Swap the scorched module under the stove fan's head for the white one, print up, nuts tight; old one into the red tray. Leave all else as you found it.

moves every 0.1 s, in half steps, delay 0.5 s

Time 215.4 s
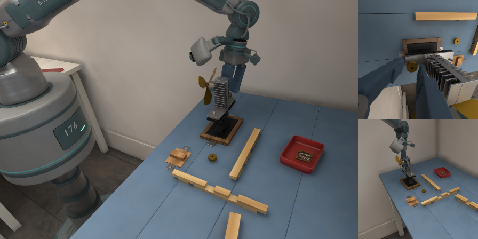C535 R524607429478597488431476432034e454500426

R498498499
hold
hold
hold
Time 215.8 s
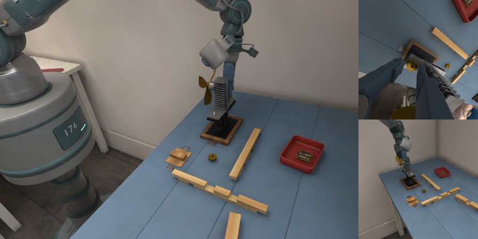C535 R526606427487597479476476406034e452496429

R497504497
R497512497
R496516499
R497514503500500500475
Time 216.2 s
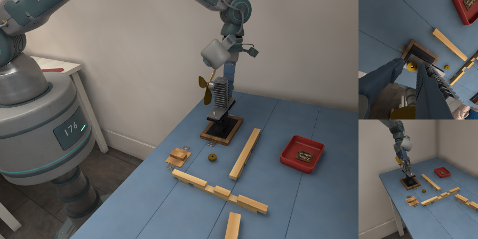C535 R526606427487597479476476406034e452496429

hold
R498500501
hold
R498498499500504500500
R494498500500532500500
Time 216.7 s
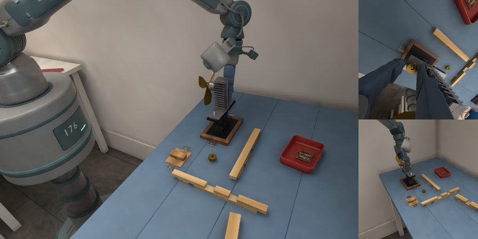C535 R526608427487597479476476406034e452498429

R492498502499566498500
R489498505499594498500
R489498507498610499500
R490498509498618499500
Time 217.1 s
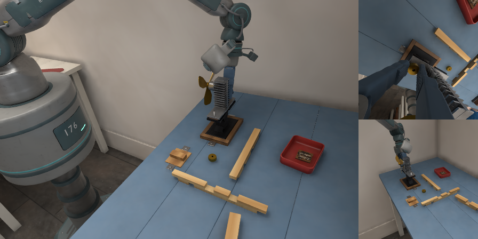C535 R526610428487597478476476406022e453499430

R492498510495620497500
R494498510494620500500
R497498511494620502500
R501498510496620501500
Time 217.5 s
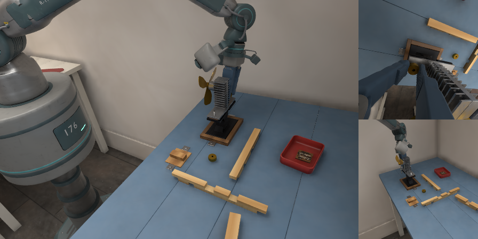C535 R524610429480597485440476424022e454502428

R502498508497618503500
R502498506499606502500
R503498503501586502512
R500498500500550500500
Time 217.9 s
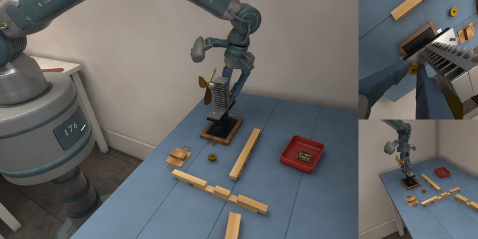C535 R524610431476597502403476497022e455502423

hold
R497496497500502500500
R498496499500498500500
R496490499500484500500
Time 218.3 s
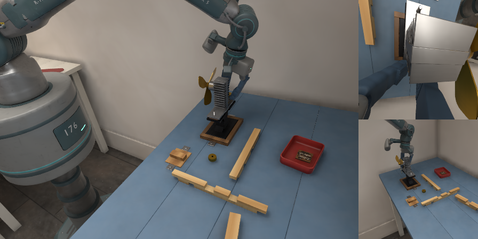C535 R525610434484597518433476570022e453498419

R491484498500464500500
R488482495500432500500
R487486491501404498500
R491490488503392497500
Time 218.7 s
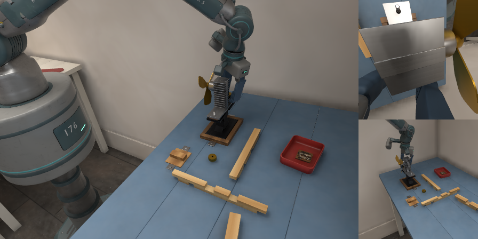C535 R525610434488597521450476583034e453496418

R492494486504388499500
R494498485504388501500
R496498485504388501500
R500496485504388501500
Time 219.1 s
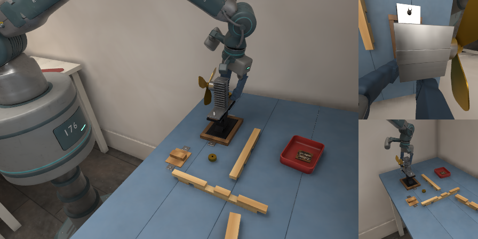C535 R524608434483597517430476567034e453497420

R502498485502388501500
R507502486500390500500
R508506490500394500500
R507510494500418500500
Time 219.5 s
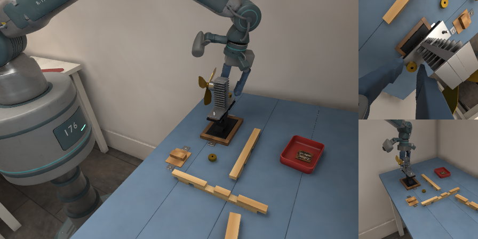C535 R523607431476597503403476494034e454500423

R504512499500448500475
R500508500499476498500
hold
R498498501
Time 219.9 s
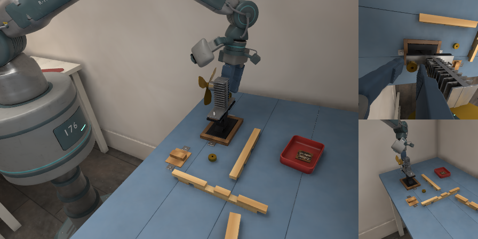C535 R524607428479597486439476425034e454500427

R498498499500506500500
R494498502500532500500
R492498502500566500500
R489498507499594498500
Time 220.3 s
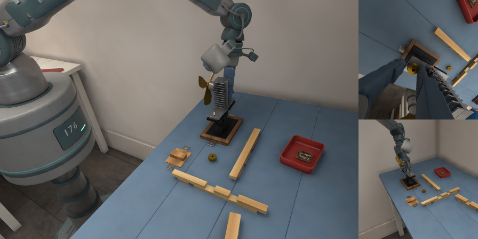C535 R526610428487597479476476406025e453498430

R490498509499612498500
R491498511498620499500
R492498510496620499500
R494498510494620500500
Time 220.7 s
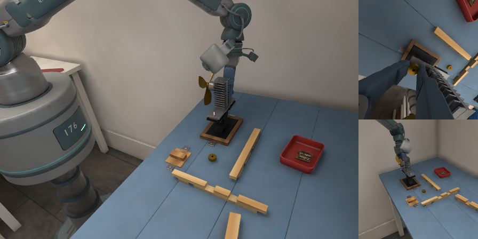C535 R525610428485597479468476408022e453499430

R497498511494620500500
R501498510496620501500
R502498508497618503500
R503498505499604502500
